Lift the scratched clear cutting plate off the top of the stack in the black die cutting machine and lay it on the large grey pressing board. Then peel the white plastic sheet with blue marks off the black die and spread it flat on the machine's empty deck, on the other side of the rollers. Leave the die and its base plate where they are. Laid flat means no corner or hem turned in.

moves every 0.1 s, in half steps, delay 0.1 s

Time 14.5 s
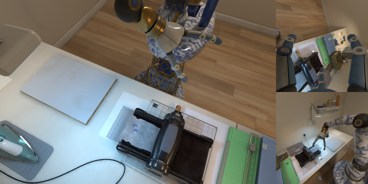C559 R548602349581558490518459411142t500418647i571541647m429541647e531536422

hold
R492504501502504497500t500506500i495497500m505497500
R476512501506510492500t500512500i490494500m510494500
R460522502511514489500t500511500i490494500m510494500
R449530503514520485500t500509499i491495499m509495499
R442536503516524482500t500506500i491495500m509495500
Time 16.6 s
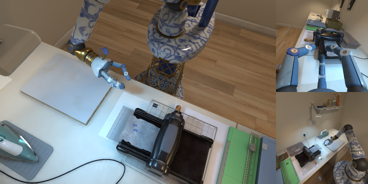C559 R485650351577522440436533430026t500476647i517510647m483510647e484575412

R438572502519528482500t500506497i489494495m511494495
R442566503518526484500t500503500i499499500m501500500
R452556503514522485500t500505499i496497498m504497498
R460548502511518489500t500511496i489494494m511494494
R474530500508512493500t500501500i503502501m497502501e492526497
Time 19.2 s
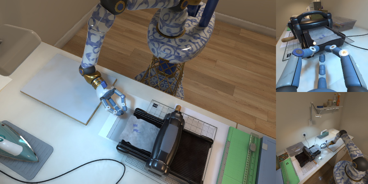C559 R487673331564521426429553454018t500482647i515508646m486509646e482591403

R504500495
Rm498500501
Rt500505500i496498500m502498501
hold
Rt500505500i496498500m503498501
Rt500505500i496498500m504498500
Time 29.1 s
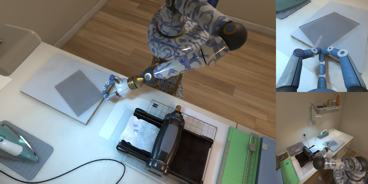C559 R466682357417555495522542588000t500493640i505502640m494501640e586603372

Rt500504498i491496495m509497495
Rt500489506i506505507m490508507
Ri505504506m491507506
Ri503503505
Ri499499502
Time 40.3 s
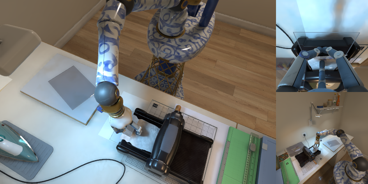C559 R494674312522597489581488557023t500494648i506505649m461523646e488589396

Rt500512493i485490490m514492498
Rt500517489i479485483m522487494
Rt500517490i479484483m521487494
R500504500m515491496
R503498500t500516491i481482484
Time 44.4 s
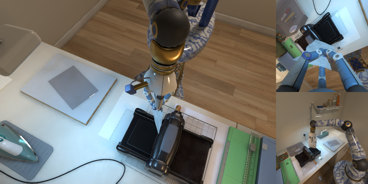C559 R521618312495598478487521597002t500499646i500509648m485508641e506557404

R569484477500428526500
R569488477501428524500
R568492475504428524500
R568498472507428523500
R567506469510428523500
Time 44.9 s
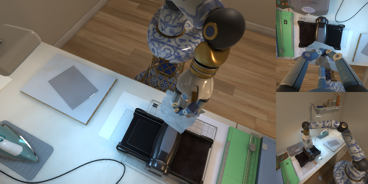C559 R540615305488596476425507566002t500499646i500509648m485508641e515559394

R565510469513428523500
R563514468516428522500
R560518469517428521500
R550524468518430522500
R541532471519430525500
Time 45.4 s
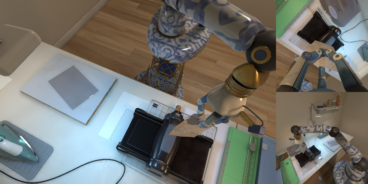C559 R556619296483597481401483503002t500499646i500509648m485508641e529569380

R529542472523430526500
R518546474525432527500
R511548476525436527500
R509546479523440526500
R507540485520450520500
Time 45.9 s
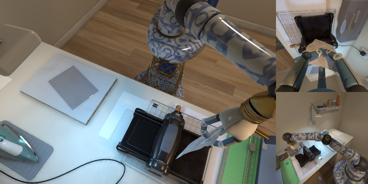C559 R561632289469594488425468441002t500499646i500509648m485508641e546582370

R504530488513462515500
R501516493507478508500
hold
hold
hold
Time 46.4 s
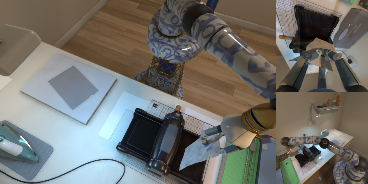C559 R561636288465593488440468427002t500499646i500509648m485508641e549586369

hold
hold
hold
hold
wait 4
R508516506500508503500
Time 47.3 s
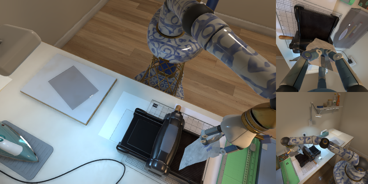C559 R561636288465593488439468427002t500499646i500509648m485508641e549585369

R517534514502516504500
R525552517503520502500
R528558517502520501500
R532560508498510499500
R535556497495502496500
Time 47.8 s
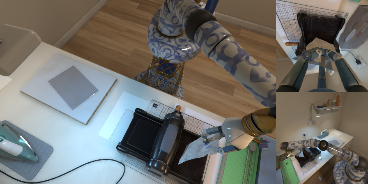C559 R567647291462592495430468436002t500499646i500509648m485508641e554592367

R533554488493498492500
R528552481491496488500
R519550479490502484500
R509550479486506482500
R499548482485508480500
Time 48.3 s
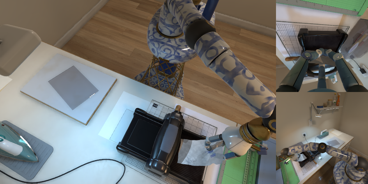C559 R574664286473595487426470440002t500499646i500509648m485508641e552598365

R493542487484508478500
R489536491483506476500
R488530496482504478500
R488522499485502480500
R492514501490500484500
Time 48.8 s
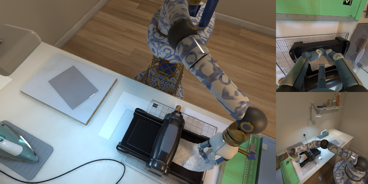C559 R572673283490596473418477448002t500499646i500509648m485508641e535597367

R496506502492500491500
R499502502
hold
R498500499
R497500500503500500500t500515491i480481483m501500500
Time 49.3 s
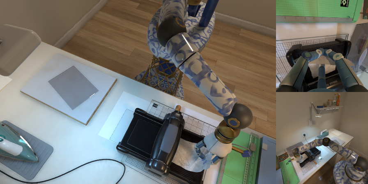C559 R572674283493595470417478449002t500499646i500509648m485508641e531597368

R494502501508500493500t500501497i493489491m494504502
R496504499513500487500t500472502i521504500m482511505
R505504494509500489500t500458501i540515500m474516505
R517504491t500460500i535517501m477513503
R526502490498500499500t500472499i527513499m486508501
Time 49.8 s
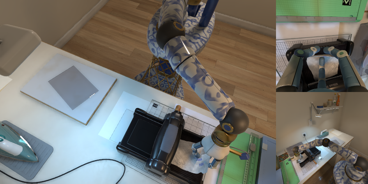C559 R572675283500597476415487448050t500468648i524516648m467519646e533601366

R524502489497500498500t500488499m490505501
R517502491i507503499m493503501
R509504495m496501501
Rm498499501
R501504498m500498501
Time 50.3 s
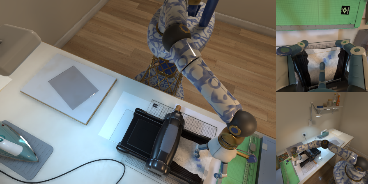C559 R577674281500597475415487448087t500449647i543525647m453528646e536601366

Rm501497501
hold
R501504498m502496501
R502494501m503496501
R503482505m503495501
R504462511m502498500
R508448519m501500500
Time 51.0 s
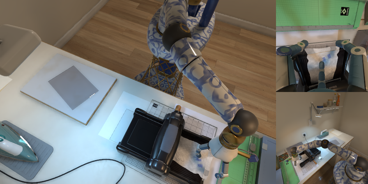C559 R577670282501597475415487448084t500449647i543525647m456523647e535598366

R512434527m501501499e483462512
R514426534
R516424538
R516428538
R515440532
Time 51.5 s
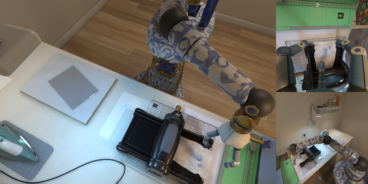C559 R581653290501597474415487448084t500449647i543525647m457524646e531586371

R511454524
R505474514
hold
hold
hold
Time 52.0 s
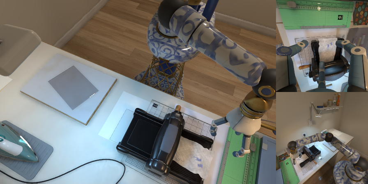C559 R583645294501597475415487448084t500449647i543525647m457524646e530582373

hold
hold
hold
hold
hold
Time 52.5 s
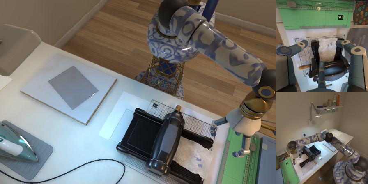C559 R583645294501597475415487448084t500449647i543525647m457524646e530582373

hold
hold
hold
hold
hold
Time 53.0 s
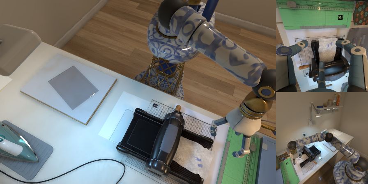C559 R583645294501597475415487448084t500449647i543525647m457524646e530582373

done
